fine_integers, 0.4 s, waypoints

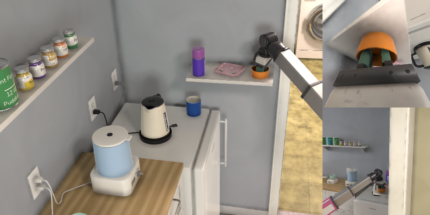R 82 -818 245, 4 -21 -98, 84 54 -8, 24. Camera 1204 804 1198, -29 -81 -51, -93 37 -7
8154,-81750,24526,14234,26380,-2542,2400

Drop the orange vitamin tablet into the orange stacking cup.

8207,-81725,27584,14119,26168,-2967,2400
